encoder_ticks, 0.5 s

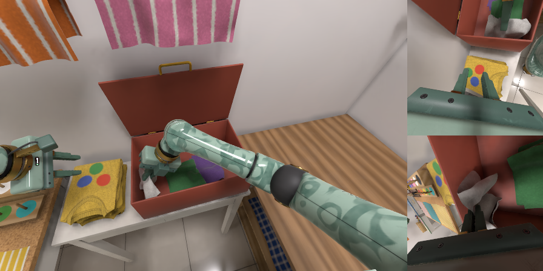R joints 53 1 -63 79 87 -84 75, 431 148 136, -9 59 -80, 12 -79 -60, 4. L joints 110 86 -117 134 80 -59 -13, 423 312 245, 48 -22 -85, -88 -15 -45, 30. Torso joints 326. Base. Head -6 49. Camera 148 -7 639, 66 -7 -75, -10 -100 0
2650,2058,1332,2943,3039,1095,2906,4,3295,3026,718,3573,2957,1379,1903,30,326,0,0,2048,1984,2601

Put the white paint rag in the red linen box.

2603,2085,1376,2910,3066,1159,2770,4,3295,3026,717,3573,2957,1379,1903,30,326,0,0,2048,1984,2601
